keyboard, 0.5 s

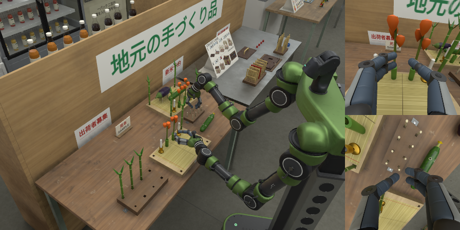R 183 1241 1595, 11 99 7, 99 -11 0, 12, tips 0 -15 145, 12 14 146, -12 14 146. L 69 1220 1296, -81 6 59, 59 -1 81, 24, tips 0 21 146, 12 -20 147, -12 -20 146. Base. Camera 1372, 2 64 77, 100 -3 0

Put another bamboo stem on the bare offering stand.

L> a77 r1 s120 q7 x1
